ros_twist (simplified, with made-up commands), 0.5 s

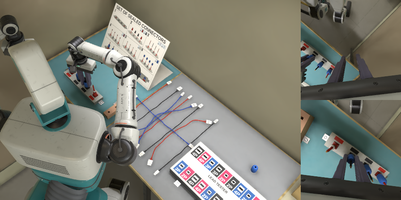R 461 98 54, 0 1 -100, 9 100 1, 24. L 371 311 194, 0 0 -100, -33 95 0, 34. Base. Camera -412 -464 1278, 57 15 -81, 26 -97 0

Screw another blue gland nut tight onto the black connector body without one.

right_twist: {linear: {x: 0.000, y: 0.001, z: -0.001}, angular: {x: 0.00, y: 0.00, z: -2.07}}
right_gripper: {position: 0.016}
left_twist: {linear: {x: 0.000, y: 0.000, z: 0.000}, angular: {x: 0.00, y: 0.00, z: 0.00}}
left_gripper: {position: 0.034}
cmd_vel: {linear: {x: 0.000, y: 0.000}, angular: {z: 0.000}}
